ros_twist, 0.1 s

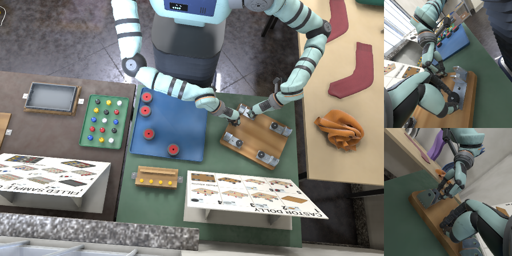R 425 244 26, 7 26 -96, 21 94 27, 0, tips 8 36 100, 18 38 104, 1 42 104. L 384 327 37, 0 -1 -100, -51 86 -1, 9, tips 13 -23 104, 14 -53 105, 5 -36 59. Base. Camera 841 56 1065, -33 2 -94, -13 99 6

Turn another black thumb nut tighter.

right_twist: {linear: {x: 0.000, y: 0.000, z: 0.000}, angular: {x: 0.00, y: 0.00, z: 0.00}}
right_gripper: {position: 0.000}
right_thumb: {thumb_x: 0.000, thumb_y: 0.000, thumb_z: 0.000}
right_index: {index_x: 0.000, index_y: 0.000, index_z: 0.000}
right_middle: {middle_x: 0.000, middle_y: 0.000, middle_z: 0.000}
left_twist: {linear: {x: -0.005, y: 0.000, z: 0.000}, angular: {x: 0.03, y: 0.02, z: -1.61}}
left_gripper: {position: 0.000}
left_thumb: {thumb_x: 0.000, thumb_y: 0.000, thumb_z: 0.000}
left_index: {index_x: 0.000, index_y: 0.000, index_z: 0.000}
left_middle: {middle_x: 0.000, middle_y: -0.001, middle_z: -0.014}
cmd_vel: {linear: {x: 0.000, y: 0.000}, angular: {z: 0.00}}
